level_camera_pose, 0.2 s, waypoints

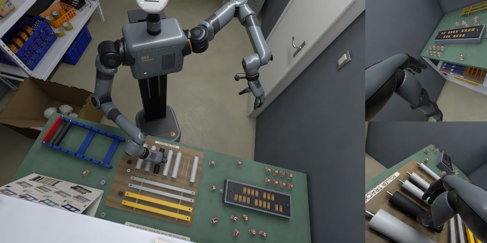R -40 1114 274, 12 99 -2, 97 -12 -21, 35, tips 16 21 124, 26 73 125, 6 73 125, -13 40 67. L 452 854 556, 0 100 0, -69 0 72, 96, tips 17 13 122, 29 -106 123, 6 -107 125, -18 -107 121. Base. Camera 1178, 8 90 43, 100 -9 0
R490778319512599498597488479035t500500500i500500500m500500500r500500500 L613714389500600500431500572096t500500500i500500500m500500500r500500500 B500500500

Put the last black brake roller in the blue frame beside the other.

R490783318513599497597487478035i500499500m500499500 L613713389
